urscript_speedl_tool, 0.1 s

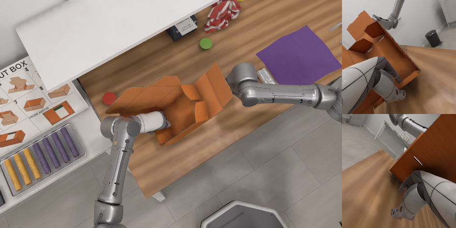R 86 1080 387, -19 98 7, -90 -15 -41, 31, tips 13 18 134, 16 84 135, 7 47 81, -11 43 71. L -68 1095 318, 18 97 15, -92 22 -31, 13, tips 15 -27 135, 17 -64 134, 7 -49 67, -11 -46 61. Base. Camera 1136, -3 95 32, 100 3 0

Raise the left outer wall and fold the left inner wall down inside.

speedl(in_tool([0.033, -0.073, -0.015, -0.29, -0.22, 0.23]), a=5) # right
rq_move(186) # right
set_thumb([0.000, 0.024, 0.000]) # right
set_index([0.000, -0.029, 0.000]) # right
set_middle([0.000, 0.000, 0.000]) # right
set_ring([0.000, 0.000, 0.000]) # right
speedl(in_tool([0.000, 0.000, 0.000, 0.00, 0.00, 0.00]), a=5) # left
rq_move(255) # left
set_thumb([0.000, 0.000, 0.000]) # left
set_index([0.000, 0.000, 0.000]) # left
set_middle([0.000, 0.000, 0.000]) # left
set_ring([0.000, 0.000, 0.000]) # left
set_base([0.000, 0.000, 0.00])
